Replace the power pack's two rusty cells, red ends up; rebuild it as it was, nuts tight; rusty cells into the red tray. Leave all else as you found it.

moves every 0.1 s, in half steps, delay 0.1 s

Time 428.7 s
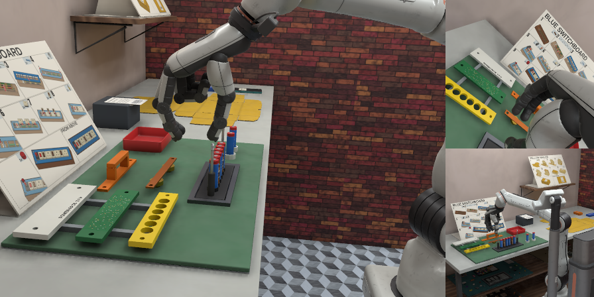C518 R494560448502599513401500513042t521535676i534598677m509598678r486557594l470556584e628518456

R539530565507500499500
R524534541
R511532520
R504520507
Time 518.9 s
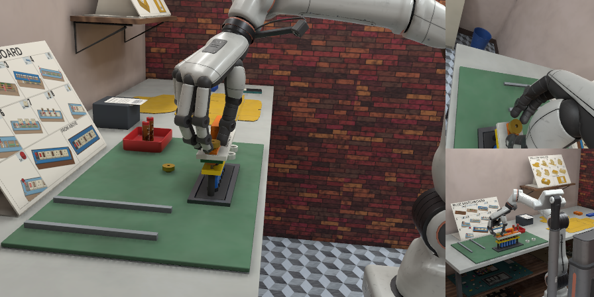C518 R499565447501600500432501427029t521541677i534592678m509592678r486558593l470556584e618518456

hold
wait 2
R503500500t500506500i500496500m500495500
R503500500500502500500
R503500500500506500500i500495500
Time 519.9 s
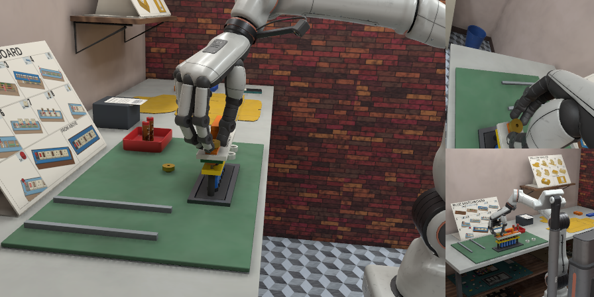C518 R499565447501600500420501441020t520546676i533587677m509588677r486557592l470556583e625518455

R501496499499564501500t503519494i499493498m499492497r500500496l501501496
R501498499500560500500t504519494r500500496l501501496
R501498499501560501500t504520494i499492498m499490497r500501496l500501497
R500496497501562501500i499491497m500491497r500501496l500501497
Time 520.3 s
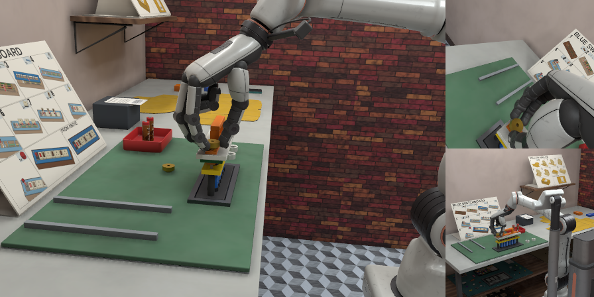C518 R500565447501600499400501490017t520548676i533587677m508586677r486557586l470557577e633518455

R499496499501562501500r499501496l500501497
R499498499503560500500t504518495i498492498m500492497r499501496l500501497
R500498500503564500500t505516495i498493498m500493497l500501497
R500498500503574500500t504515496m500494498r500502498l500501498
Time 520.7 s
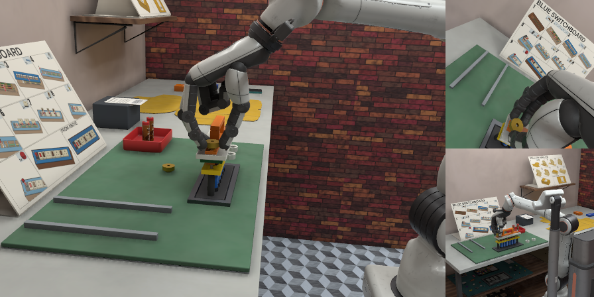C518 R499565446501600499405501531017t520548676i534586677m508586677r486558581l469559574e633518457

R497498500501578499500t504512496i499494498m500495498
R497498500501554499500t503512497i499495499r500502499
R499498501503522500500t503511497m500496498r499502499
R501498501501504499500
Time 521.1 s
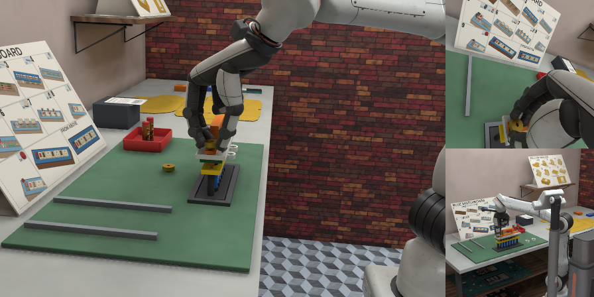C518 R499565446499600499429500570018t520547676i534587678m508586677r486560580l469559573e625518456

Rt503509498i499496499m500497499
Rt502506499i499497499m500498500
R499498501500496500500t501502500i500499500m500499500
R499498501500490500500t500500499i500501500m500500499
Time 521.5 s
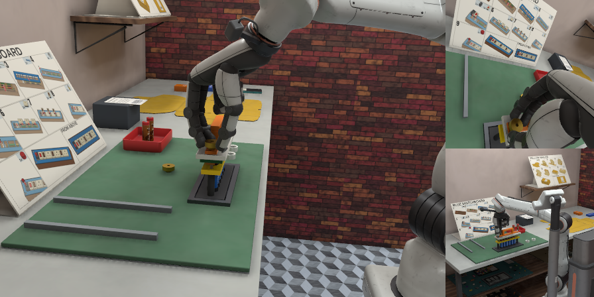C518 R499565446500600500429500570019t520546676i533587678m508586678r485561579l469559572e625518456

R501500501500464500500t500500499m500501500
R501500501500434500500t500499500i500502500m500502500
R503498500500426500500t500498500i500503500m500503500
R501496501499430501500m500503500
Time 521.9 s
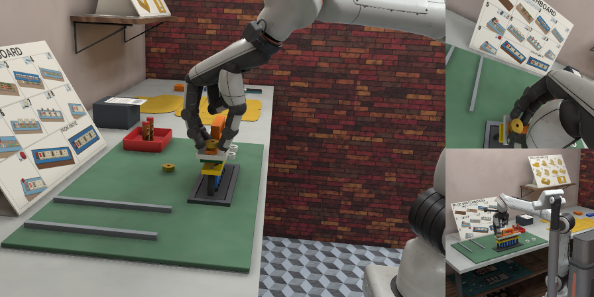C518 R499565446502600500406501535024t521544676i534589678m508589677r485561579l469559572e631518457

R503498503497436503500m500501500
R503498503499436504500t500498500m500501500r500498505l501498503
R501498501500438503500l500498504
R500498503499440501500t501499500m501501500r500498510l501497508
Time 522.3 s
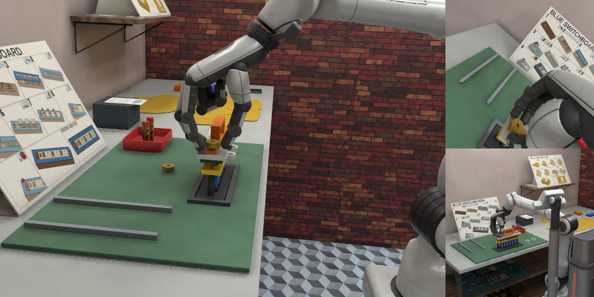C518 R499565446501600501400501493027t520543676i534591678m508590677r486559582l469558574e633518455

R500498503497440500500r500499507l500499505
R501498501497440500500r500500505
R501498501497436500500i500501500r500500503l501500502
R501500501497436500500r500500503l501500502
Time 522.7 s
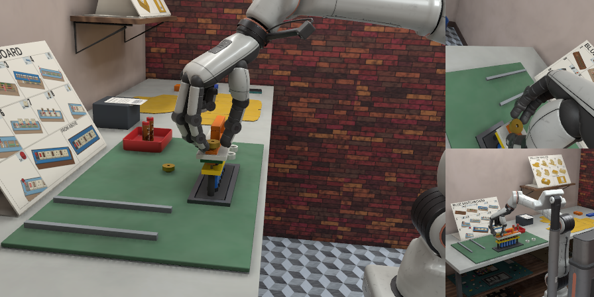C518 R499565447500600501414501449027t521542676i534591678m509591677r486558590l469556580e625518455

R500500500499450499500l501500502
R500500500499476499500r500499502l501500502
R501498501
Rl501499502
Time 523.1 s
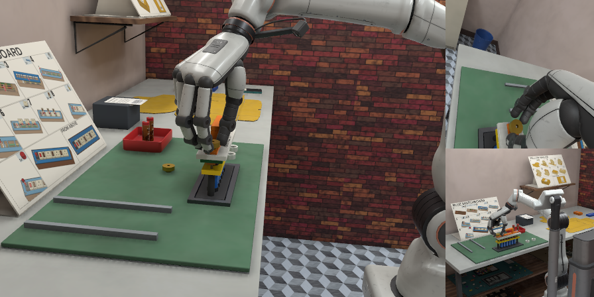C518 R499565446500600500432500426028t521542676i534592678m509591677r486557594l470556583e618518456

hold
hold
R501498499500502500500t500501500i500498500m500498500
R501498499500504500500t500503500i500495500m500496500
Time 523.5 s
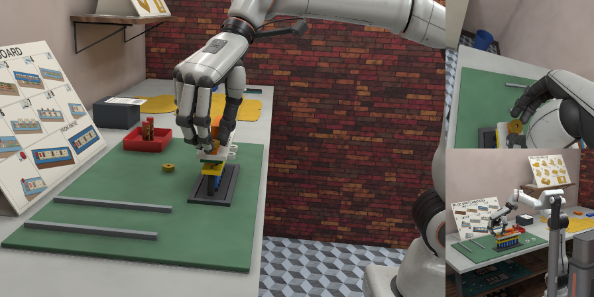C518 R499565446500600500431500427026t521543676i534591678m509590677r486557594l470555585e618518456

R501500501500506500500m500496501
R501500501500510500500t500503501i500496500
R501498501500532500500t500503499i500498499m499498499
R503498500500554500500t501512497i499495498m499495497r500500496l500501497
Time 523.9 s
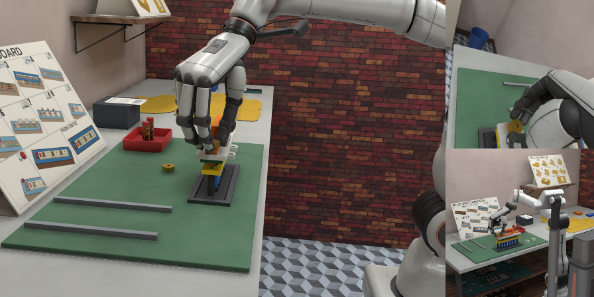C518 R499565447501600500423501436020t521545677i534586678m509587678r486557594l470555585e621518455

R501498499500564500500t501512496i499495498l501500496
R501498499501564501500t502514496i499493498m500494498r500500496l501501496
R501498499501562501500t503515496i499492498m500493498r500500496l501501496
R501496499501562501500t503517495i498491498m500492498r500500496
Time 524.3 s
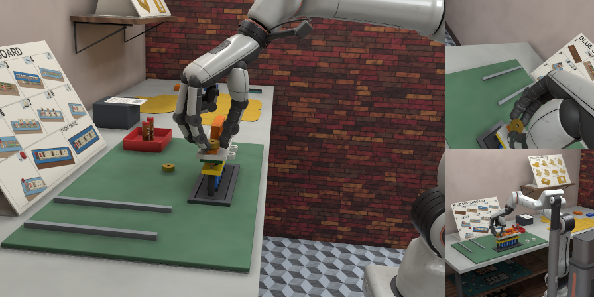C518 R499565446502600499402502479017t521547676i534585677m509586677r486557589l470556580e632518455

R500498500501560501500t503518495m500492497r500501496l500501497
R500498500501562501500t503516495m500493497r500501496l500501497
R500498500501562501500t502513496i499493498m500494498r500501496l500501497
R500498500503564500500t502511497i499495498m500496498r500501496l500501497
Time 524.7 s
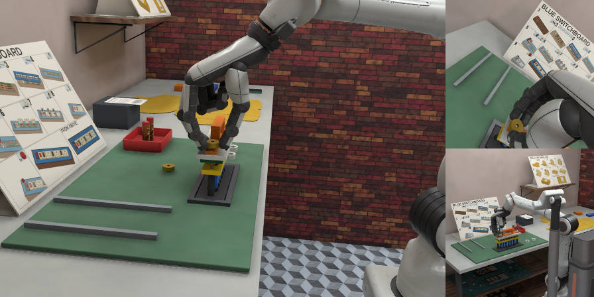C518 R499565446500600499405501531017t521547676i534585678m509585677r486558583l470558575e634518457

R500498500501574499500t502509498m500497499r500501497l500501497
R500498500501578499500t502507498i499496499m500498499r499501497
R500498500503556500500r499502498
Rt501507498l500501499
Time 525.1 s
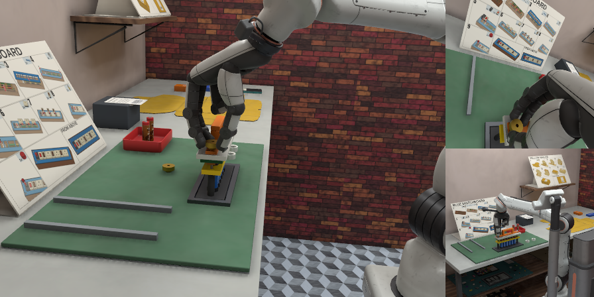C518 R499565446499600500429500570018t521547676i534586678m509586678r486559580l469559573e626518456

Rr500502499
Rt501504499i499497499m500499499r500502499
Rt501503499i499498499r500501500
R500498503499498499500t500501500i500499500m500499500
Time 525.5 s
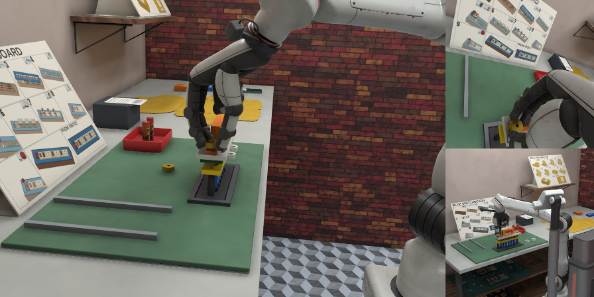C518 R499565446500600500429500570019t521546676i533586678m509586677r486561579l469560572e625518456

R501498501499492499500t500501500i501500500m500500501r500499500
R501498501500464500500t500499500i500501500m500501500
R501500501500434500500t500499500i500502500m500502500
R501498501499424501500t500498500i500503500m500503500
